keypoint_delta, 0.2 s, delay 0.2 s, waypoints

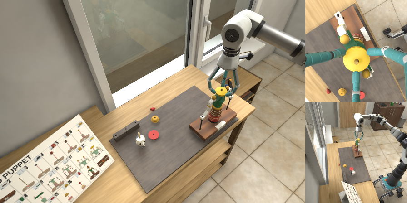R 256 681 624, 2 100 -1, -39 0 -92, 46, tips 0 -29 199, 26 15 199, -26 15 199. Base. Camera 950, -5 76 65, 100 7 0

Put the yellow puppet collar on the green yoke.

R502525500491499487502499513t500511497i486491496m513492496 B500499500
